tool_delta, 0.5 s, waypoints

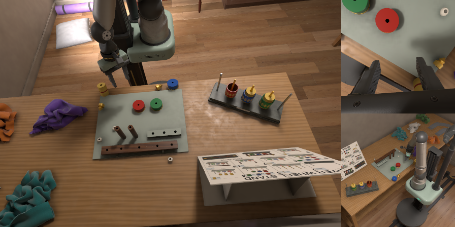R -262 677 528, 3 98 -20, -74 -12 -66, 55. Base. Camera 833, -6 88 47, 100 6 0

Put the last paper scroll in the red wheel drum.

R374552530495504511500 B500500500
